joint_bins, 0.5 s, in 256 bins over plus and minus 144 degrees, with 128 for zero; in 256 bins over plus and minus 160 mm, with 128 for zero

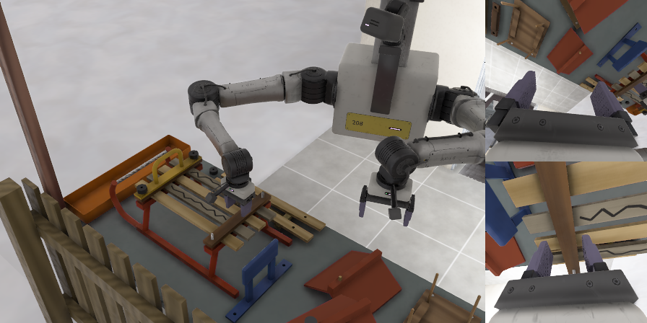R joints 86 67 -93 111 -94 84 -114, 466 -364 220, 0 0 -100, -37 -93 0, 52. L joints 109 16 -95 70 107 -97 55, 599 63 436, 0 0 -100, 0 -100 0, 94. Torso joints 343. Base. Camera 1547 32 1298, -74 -26 -62, -32 95 -2

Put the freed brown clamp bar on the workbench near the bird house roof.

124 127 127 127 125 124 128 140 128 128 128 128 128 128 128 255 128 128 128 128
